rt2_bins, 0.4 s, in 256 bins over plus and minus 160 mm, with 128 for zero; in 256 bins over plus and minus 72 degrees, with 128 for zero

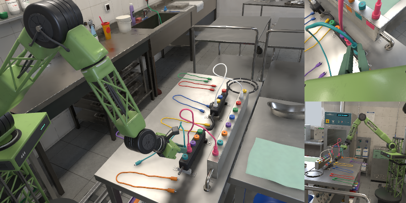R 925 -90 120, 64 42 -64, 55 -84 -1, 13. Base. Camera 916 -822 829, -11 84 -53, 99 6 -12

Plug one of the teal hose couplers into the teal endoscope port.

0 128 129 110 127 128 128 255 128 128 128
